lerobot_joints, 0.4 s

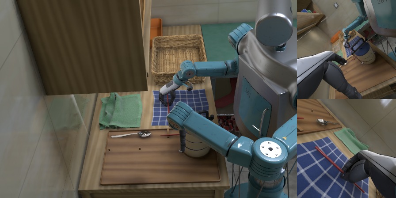R joints -23 23 26 121 25 -64 11, 327 -444 15, 0 0 -100, 95 -31 0, 3, tips 15 38 124, 21 56 125, 4 56 125. L joints 96 30 -84 91 114 -68 -42, 460 37 274, 0 0 -100, 17 98 0, 96, tips 15 12 123, 21 -104 125, 4 -106 125. Torso joints 337. Base. Camera 805 916 1221, -21 -75 -63, -94 32 -7
{"right_j1.pos": -22.6, "right_j2.pos": 23.3, "right_j3.pos": 25.8, "right_j4.pos": 121.0, "right_j5.pos": 25.0, "right_j6.pos": -63.7, "right_j7.pos": 10.9, "right_grip.pos": 3, "right_thumb_x.pos": 14.7, "right_thumb_y.pos": 37.8, "right_thumb_z.pos": 124.5, "right_index_x.pos": 20.7, "right_index_y.pos": 55.7, "right_index_z.pos": 125.1, "right_middle_x.pos": 3.9, "right_middle_y.pos": 56.1, "right_middle_z.pos": 124.8, "left_j1.pos": 95.8, "left_j2.pos": 29.6, "left_j3.pos": -83.6, "left_j4.pos": 90.5, "left_j5.pos": 114.0, "left_j6.pos": -67.9, "left_j7.pos": -42.4, "left_grip.pos": 100, "left_thumb_x.pos": 14.7, "left_thumb_y.pos": 12.2, "left_thumb_z.pos": 122.8, "left_index_x.pos": 21.4, "left_index_y.pos": -104.0, "left_index_z.pos": 124.8, "left_middle_x.pos": 4.3, "left_middle_y.pos": -106.2, "left_middle_z.pos": 125.1, "t1.pos": 336.7, "forward.pos": 0.0, "left.pos": 0.0, "turn_left.pos": 0.0}

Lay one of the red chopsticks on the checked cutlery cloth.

{"right_j1.pos": -22.6, "right_j2.pos": 23.2, "right_j3.pos": 25.7, "right_j4.pos": 120.7, "right_j5.pos": 24.9, "right_j6.pos": -63.5, "right_j7.pos": 10.9, "right_grip.pos": 4, "right_thumb_x.pos": 15.7, "right_thumb_y.pos": 36.3, "right_thumb_z.pos": 124.0, "right_index_x.pos": 20.7, "right_index_y.pos": 58.3, "right_index_z.pos": 124.7, "right_middle_x.pos": 3.9, "right_middle_y.pos": 59.7, "right_middle_z.pos": 125.2, "left_j1.pos": 95.8, "left_j2.pos": 29.5, "left_j3.pos": -83.6, "left_j4.pos": 90.5, "left_j5.pos": 114.0, "left_j6.pos": -68.0, "left_j7.pos": -42.4, "left_grip.pos": 100, "left_thumb_x.pos": 14.8, "left_thumb_y.pos": 11.8, "left_thumb_z.pos": 123.2, "left_index_x.pos": 21.4, "left_index_y.pos": -105.1, "left_index_z.pos": 124.3, "left_middle_x.pos": 4.1, "left_middle_y.pos": -105.7, "left_middle_z.pos": 125.3, "t1.pos": 336.5, "forward.pos": 0.0, "left.pos": 0.0, "turn_left.pos": 0.0}
